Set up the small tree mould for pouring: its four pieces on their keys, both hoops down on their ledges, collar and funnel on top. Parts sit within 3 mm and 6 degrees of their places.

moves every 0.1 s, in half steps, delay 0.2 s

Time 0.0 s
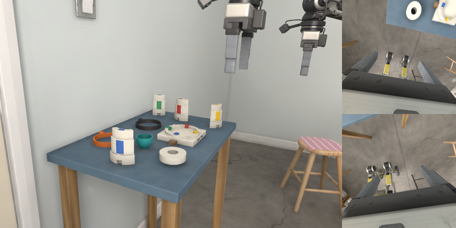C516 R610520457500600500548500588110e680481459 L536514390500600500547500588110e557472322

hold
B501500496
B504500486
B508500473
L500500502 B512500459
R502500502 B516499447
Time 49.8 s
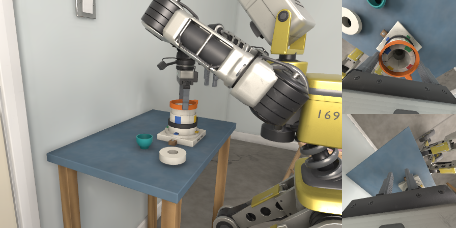C516 R543542514500600500569500428032e601514546 L512554470500600500494500600099e494487400

L500518500
L500514500
L500508500
hold
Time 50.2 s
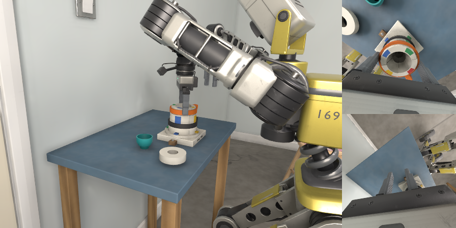C516 R543542514500600500569500428032e601514546 L512559470500600500494500600099e494489401

L500504500
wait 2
L500504500500500500511
hold
L500504500
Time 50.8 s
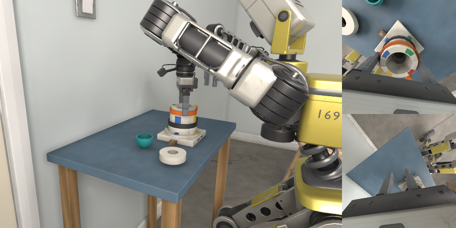C516 R543542514500600500569500428032e601514546 L512559470500600500494500600099e494489402

hold
L498492500
L500482500
L500466496e509480489
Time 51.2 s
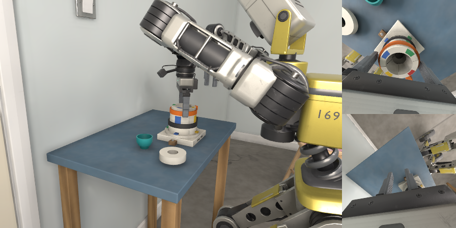C516 R543542514500600500569500428032e601514546 L512560470500600500494500600110e493489402

L497452488
L492448467500498500496
L487460437500496500500
L483476410500494500500
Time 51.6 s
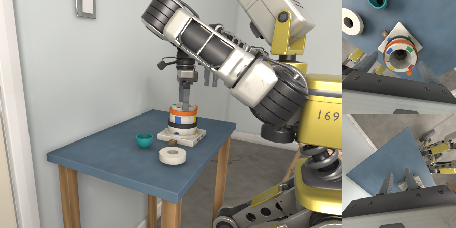C516 R543542514500600500569500428032e601514546 L512552468500600500494500600110e495486399

L478490394500492500500e482486396
L478502390500492500500e486494389
L478512388500490500500e490506389
L478528392498490500500e494518393
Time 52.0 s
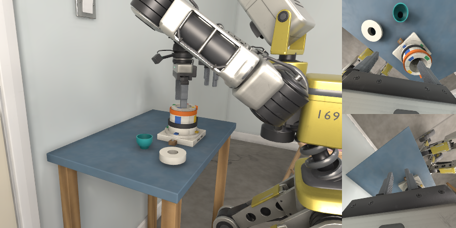C516 R543542514500600500569500428032e601514546 L508547448500600501489499599106e491482381

L479546400498492500500
L484566421498494500500
L488580445498494500500
L494574469
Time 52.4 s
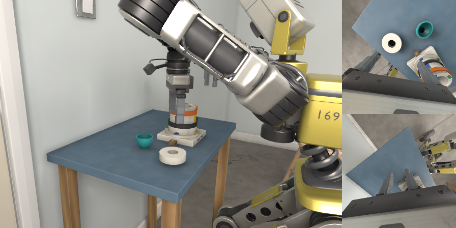C516 R543542514500600500569500428032e601514546 L504555426500600501483499598106e490486358

L497552486
L498532496e496506506
L500518500
L500510500
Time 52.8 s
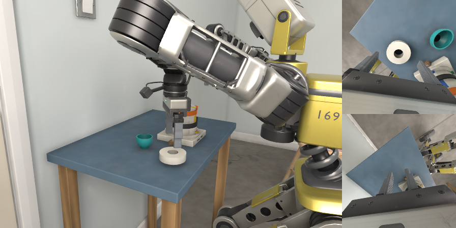C516 R543542514500600500569500428032e601514546 L502568420500600500480500598106e487493352

L500504500
hold
hold
L500514500
L500530500
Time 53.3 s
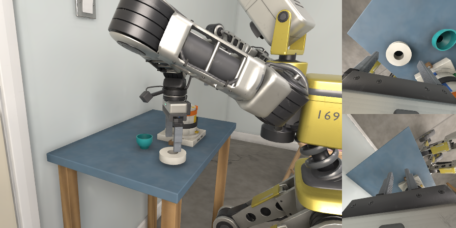C516 R543542514500600500569500428032e601514546 L502570420500600500481500598106e487493353

L502542500
L500546500
L500538500
L500524500
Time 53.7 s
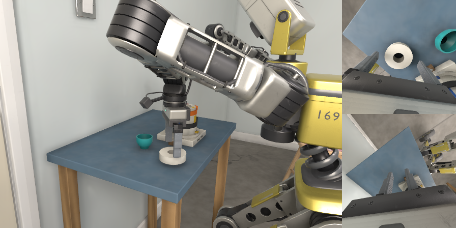C516 R543542514500600500569500428032e601514546 L502576420500600500481500598106e485496355

hold
hold
L500500500
L500500500500500500460
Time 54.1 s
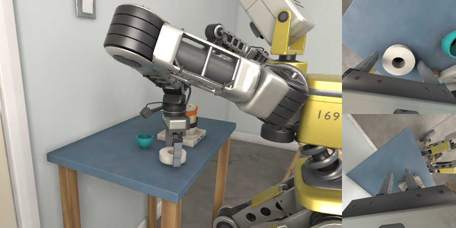C516 R543542514500600500569500428032e601514546 L503581420500600500481500598106e484499356

L500500500500500500460
L500500500500500500460
L500500500500500500490
L500500500500500500490
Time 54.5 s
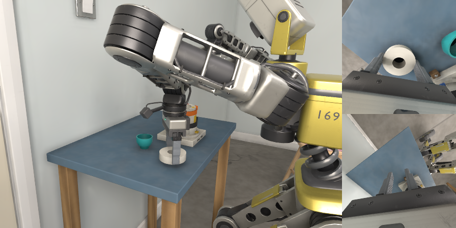C516 R543542514500600500569500428032e601514546 L503581420500600500481500598078e484499356

L500500500500500500490
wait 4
L500488500
L500472500
L502446504e515472491
L501424510e519460491
L504406524500502500500e520456503
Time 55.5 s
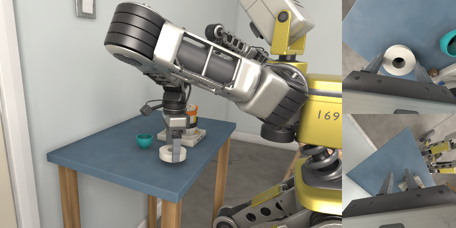C516 R543542514500600500569500428032e601514546 L503579420500600500480500598078e484498355

L507400539e518456521
L512406559500504500500e515456545
L515418575e513460567
L517438592500502500500e514466587
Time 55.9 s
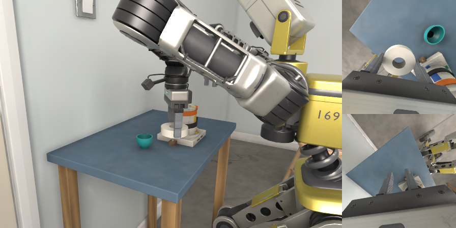C516 R543542514500600500569500428032e601514546 L503560425500600500481500598078e489489356

L521454602500502500500e515476599
L522468608500504500500e516486605
L522478608e520494604
L519492602502502500500e523502598
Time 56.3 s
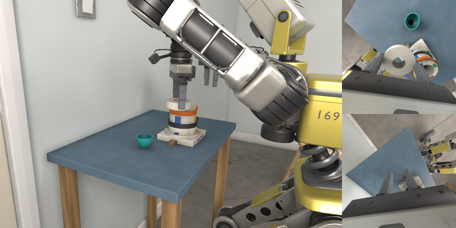C516 R543542514500600500569500428032e601514546 L507546444500600500483500599078e491481374

L517504590e524508584
L512514561
L504522530
L499522510
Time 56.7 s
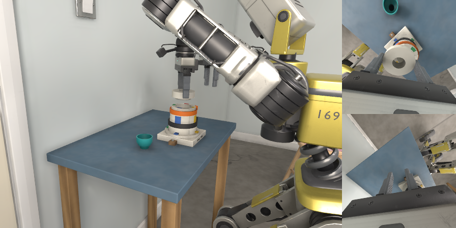C516 R543542514500600500569500428032e601514546 L511543465500600500485501599078e496481395

L498516502
L498510500
L500506500
hold
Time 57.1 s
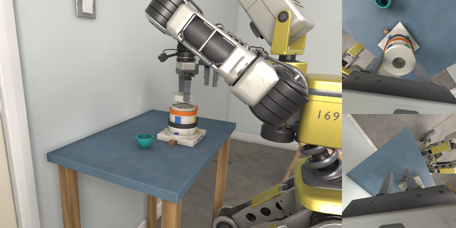C516 R543542514500600500569500428032e601514546 L512547470500600500485500599078e497483399

hold
hold
L500506500
L500510500
L500512500
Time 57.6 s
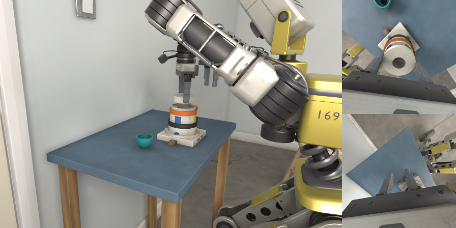C516 R543542514500600500569500428032e601514546 L512548470500600500485500599078e496484400

L502512498
L502512498
L500510500
L498510502
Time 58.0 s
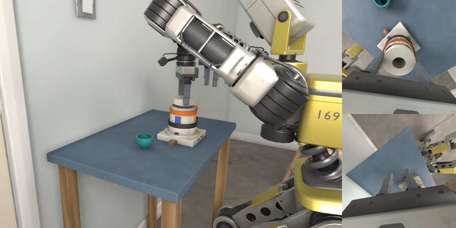C516 R543542514500600500569500428032e601514546 L512550470500600500485500599078e496485400

L500508500
L500504500
hold
hold
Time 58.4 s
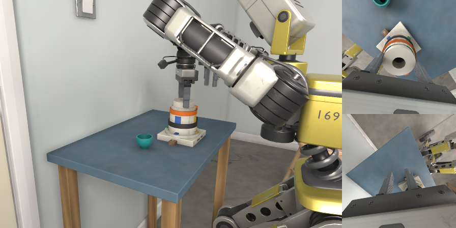C516 R543542514500600500569500428032e601514546 L512553470500600500485500599078e495485400

L500504500500500500518
hold
hold
L500498500
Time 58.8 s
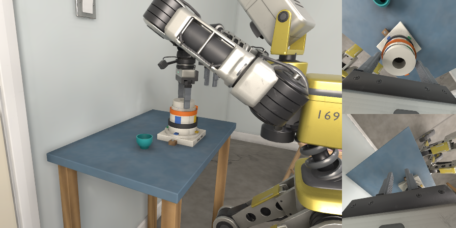C516 R543542514500600500569500428032e601514546 L512553470500600500485500599096e495485400

L500492500
L500480500
L492470495
L481468485
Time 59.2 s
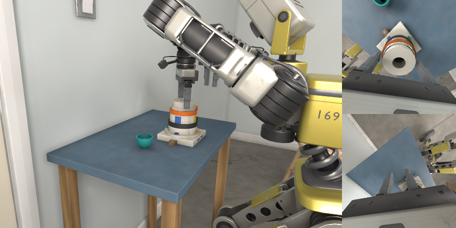C516 R543542514500600500569500428032e601514546 L512552470500600500485500599096e496485400

L460474467
L436484449500498500500e478496438
L419494434500496500484e473502426
L411502427500496500500e472510422
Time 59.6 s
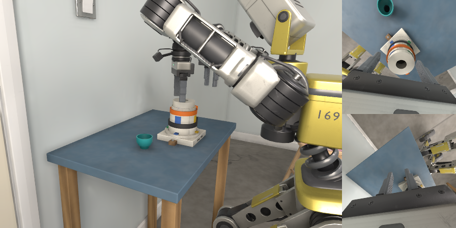C516 R543542514500600500569500428032e601514546 L506546465500600500485500599096e494484395

L413518429500496500500e473520428
L420540436500496500500e476528438
L436562449
L456580465498498500500
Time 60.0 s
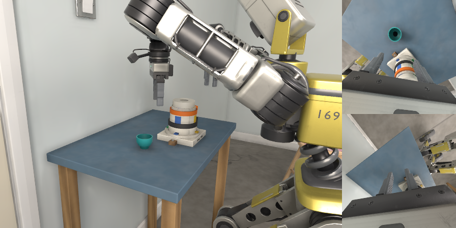C516 R543542514500600500569500428032e601514546 L488548450500600501482499598080e489486379

L475576480
L491556491
L498532498
L500520500
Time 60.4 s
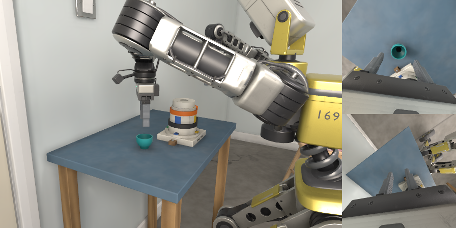C516 R543542514500600500569500428032e601514546 L479564443501600500481500598080e484494372

L500510502
hold
hold
L500500500
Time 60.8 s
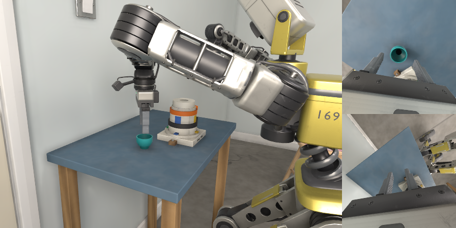C516 R543542514500600500569500428032e601514546 L479568443500600500481500598080e483496372

hold
L500508500
L500522500
L502536500
L502546500e495512508
L500542500
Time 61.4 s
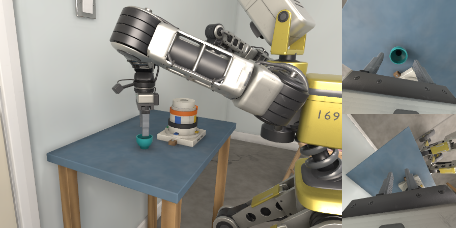C516 R543542514500600500569500428032e601514546 L479571443500600500481500598080e483497373

L500530500
L500516500
L500506498
hold
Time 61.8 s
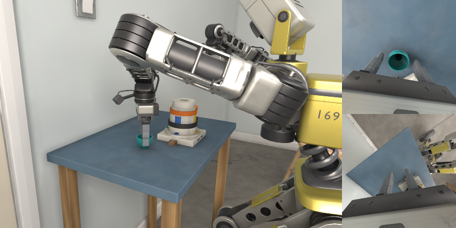C516 R543542514500600500569500428032e601514546 L479578443500600500481500598080e482500374

hold
L500500500500500500469
hold
hold
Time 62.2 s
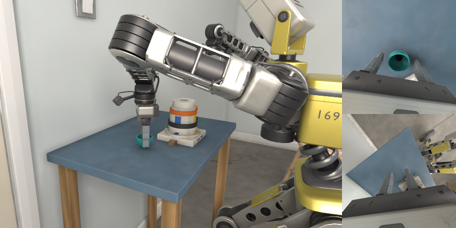C516 R543542514500600500569500428032e601514546 L479579443500600500481500598080e482500374

hold
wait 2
L500486500
L500466502
L502436502
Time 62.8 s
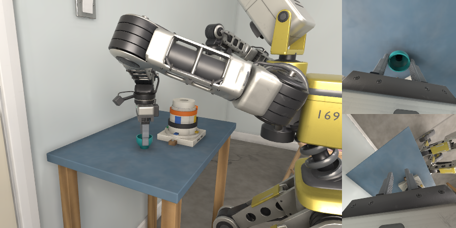C516 R543542514500600500569500428032e601514546 L479579443500600500481500598053e482500374

L506410504
L515390513500502500500
L524384522500504500500e525448510
L542392533500504500500e530446526
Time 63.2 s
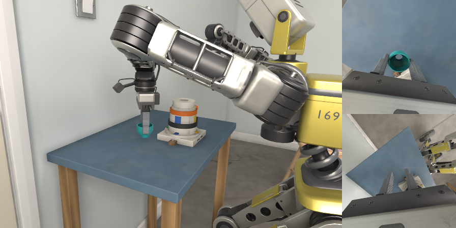C516 R543542514500600500569500428032e601514546 L480566443500600500481500598053e483495373

L559408546500504500500e531454542
L576436562e530464560
L587462571500502500500e533472573
L591482573500502500500e534480577
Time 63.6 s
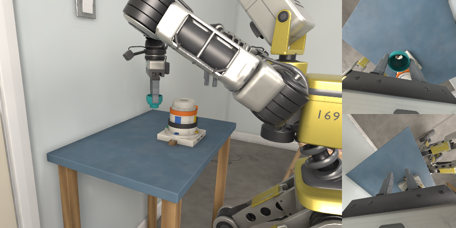C516 R543542514500600500569500428032e601514546 L489543450500600500483500599053e489485378

L583494568500502500500e533488573
L560502551e526494554
L538506531
L517510515502500498500
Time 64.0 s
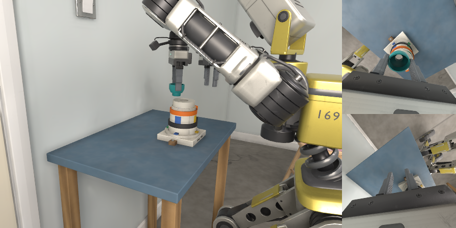C516 R543542514500600500569500428032e601514546 L507538465500600499485500599053e497480394

L506512504
L500512500
hold
hold
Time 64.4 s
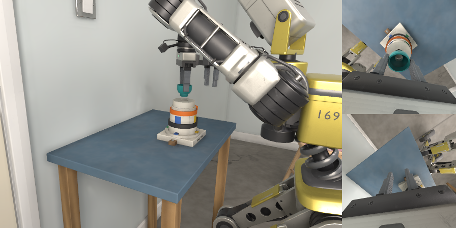C516 R543542514500600500569500428032e601514546 L512540470500600500485500599053e498480399

L500502500
hold
hold
hold
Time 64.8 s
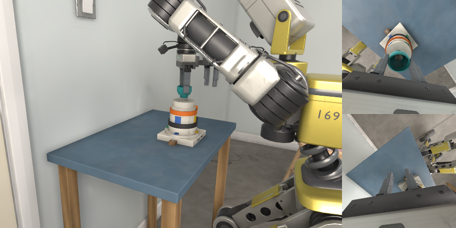C516 R543542514500600500569500428032e601514546 L512541470500600500485500599053e498481399

L500506500
L500512500
L498514500
L498514500
L500516498
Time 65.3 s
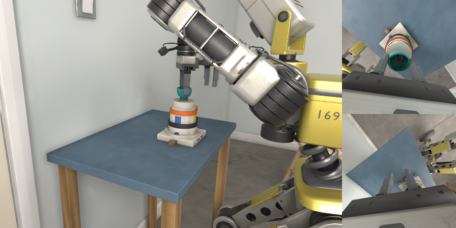C516 R543542514500600500569500428032e601514546 L512542470500600500485500599053e498481399

L500516498
L500512500
L500508500
L500506500
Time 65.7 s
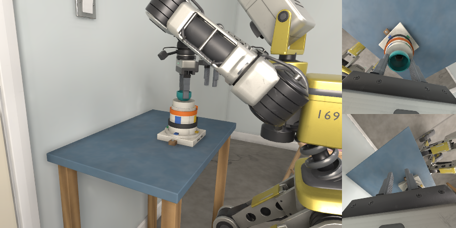C516 R543542514500600500569500428032e601514546 L512546469500600500485500599053e497482399

hold
hold
L500502500500500500516
hold
hold
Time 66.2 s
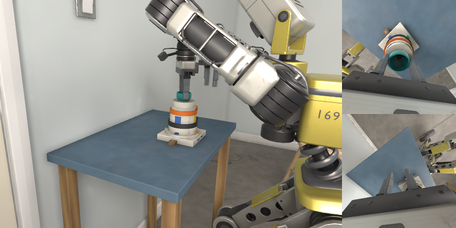C516 R543542514500600500569500428032e601514546 L512546469500600500485500599053e497483399

hold
L500494500
L500480500
L502466494
L507454480
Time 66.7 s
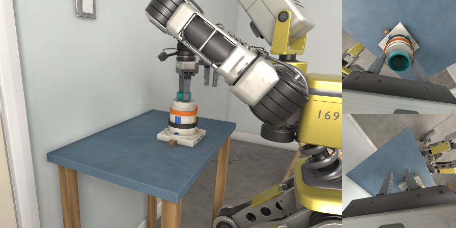C516 R543542514500600500569500428032e601514546 L512546469500600500485500599069e497483399

L517448457500500500540
L527444430e507462434
L535446412e508462420
R500500500 L537454410e508470420
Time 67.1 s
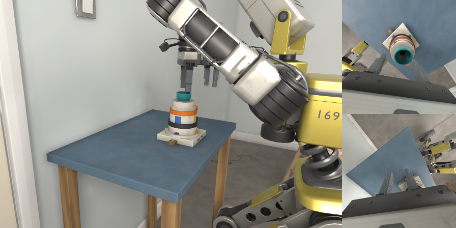C516 R543542514500600500569500428032e601514546 L514537465500600501485499599080e498479394

L530472426
L520490451498500500500
L510502475
L505502490
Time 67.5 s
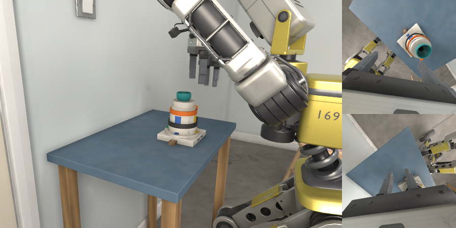C516 R543542514500600500569500428032e601514546 L521528447500600501485499599109e499472378

hold
hold
hold
hold
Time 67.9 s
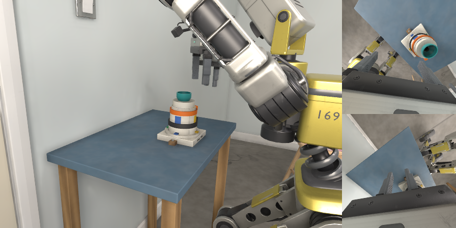C516 R543542514500600500569500428032e601514546 L522528444500600500485500599109e499472375

hold
hold
hold
hold
